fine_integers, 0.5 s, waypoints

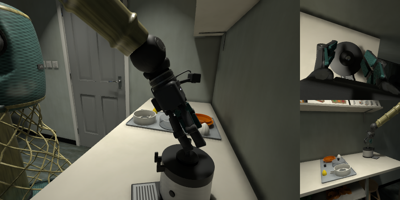R 795 -619 1058, 47 -25 -85, -48 -87 -1, 79. Base. Camera 611 -895 1233, 23 94 -26, 97 -24 2
79536,-61930,105834,28080,-7294,8126,7878,0,0,0

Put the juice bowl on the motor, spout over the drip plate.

80519,-53088,107164,27408,-9890,6783,7876,8,0,-1
